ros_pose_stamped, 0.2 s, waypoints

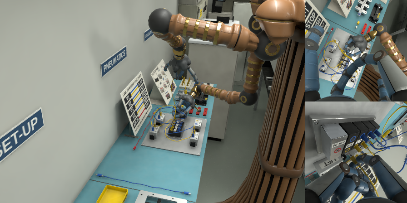R 526 -288 108, 45 73 -51, 30 42 86, 0, tips 0 29 136, 14 0 180, 0 -24 90, -13 0 179. L 508 -258 417, -1 -51 -86, -33 -81 48, 0, tips 0 8 163, 115 0 177, 0 -7 162, -116 0 177. Base. Camera 252 1447 1071, 22 -87 -44, -97 -26 2
right_pose: {position: {x: 0.5264, y: -0.2884, z: 0.1078}, orientation: {x: 0.252, y: 0.832, z: 0.477, w: 0.127}}
right_gripper: {position: 0.0000}
right_thumb: {thumb_x: 0.0000, thumb_y: 0.0293, thumb_z: 0.1363}
right_index: {index_x: 0.0141, index_y: -0.0004, index_z: 0.1799}
right_middle: {middle_x: 0.0000, middle_y: -0.0239, middle_z: 0.0900}
right_ring: {ring_x: -0.0130, ring_y: 0.0000, ring_z: 0.1790}
left_pose: {position: {x: 0.5077, y: -0.2584, z: 0.4168}, orientation: {x: 0.951, y: -0.161, z: 0.041, w: 0.262}}
left_gripper: {position: 0.0000}
left_thumb: {thumb_x: 0.0000, thumb_y: 0.0076, thumb_z: 0.1631}
left_index: {index_x: 0.1154, index_y: 0.0000, index_z: 0.1772}
left_middle: {middle_x: -0.0001, middle_y: -0.0072, middle_z: 0.1623}
left_ring: {ring_x: -0.1158, ring_y: -0.0002, ring_z: 0.1766}
base: {forward: 0.0000, left: 0.0000, turn_left: 0.000}

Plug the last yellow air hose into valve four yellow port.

right_thumb: {thumb_x: 0.0000, thumb_y: 0.0369, thumb_z: 0.1186}
right_index: {index_x: -0.0030, index_y: 0.0003, index_z: 0.1697}
right_middle: {middle_x: 0.0000, middle_y: -0.0222, middle_z: 0.1028}
right_ring: {ring_x: 0.0040, ring_y: 0.0002, ring_z: 0.1685}
left_pose: {position: {x: 0.5077, y: -0.2582, z: 0.4168}, orientation: {x: 0.951, y: -0.161, z: 0.041, w: 0.262}}
left_thumb: {thumb_x: 0.0000, thumb_y: -0.0122, thumb_z: 0.1433}
left_index: {index_x: 0.1156, index_y: 0.0000, index_z: 0.1765}
left_middle: {middle_x: 0.0001, middle_y: 0.0214, middle_z: 0.1331}
left_ring: {ring_x: -0.1162, ring_y: -0.0002, ring_z: 0.1765}
base: {forward: -0.0001, left: 0.0000, turn_left: 0.000}
